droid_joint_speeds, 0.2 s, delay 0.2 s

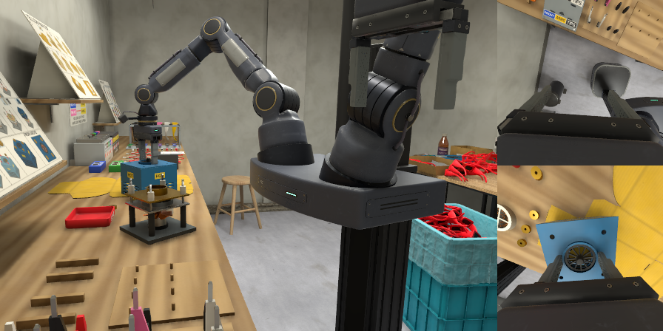R joints 62 32 21 89 -33 50 -44, 360 -555 128, 0 0 -100, 31 -95 0, 67. L joints 4 -6 -25 102 -21 74 -24, 299 438 343, 0 0 -100, 0 -100 0, 110. Torso joints 583. Base. Camera 654 744 337, -46 -87 -17, -88 47 2

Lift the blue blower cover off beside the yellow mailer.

[0.00, 0.00, 0.00, 0.00, 0.00, 0.00, 0.00, 0.20, 0.00, 0.00, 0.00, 0.00, 0.00, 0.00, 0.00, 0.00, 0.000, 0.000, 0.000, 0.00]
